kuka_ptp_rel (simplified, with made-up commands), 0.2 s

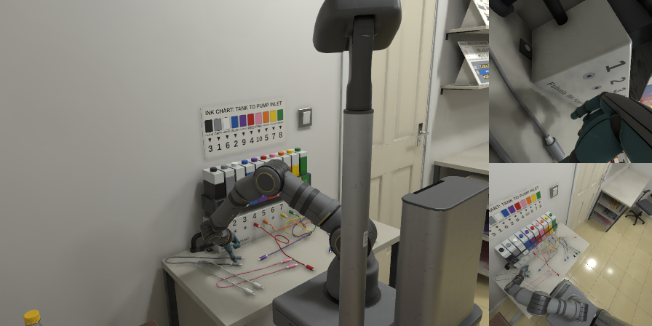R joints -24 52 -1 87 118 -61 -74, 540 47 21, -11 -37 -92, 69 -69 20, 51, tips 12 -4 104, 12 83 105, 5 37 62. Torso joints 532. Base. Camera -467 707 696, 79 -56 -26, -59 -81 -5

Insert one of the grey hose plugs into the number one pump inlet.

PTP_REL {A1 -0.77, A2 -0.62, A3 0.39, A4 1.00, A5 0.16, A6 -0.62, A7 0.86}
GRIP(50.7)
